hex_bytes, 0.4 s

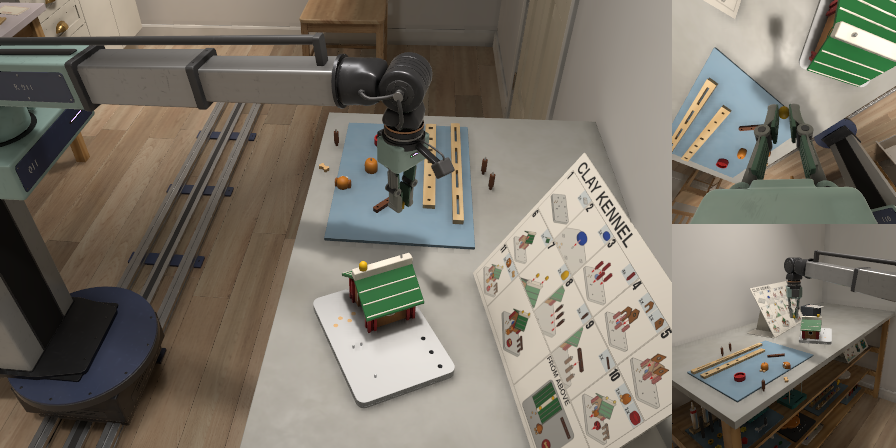R 89 666 821, 0 100 0, -77 0 -63, 13. Camera 826, -3 66 75, 100 4 0

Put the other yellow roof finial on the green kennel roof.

AB9A897B27F37FD7E0E6B
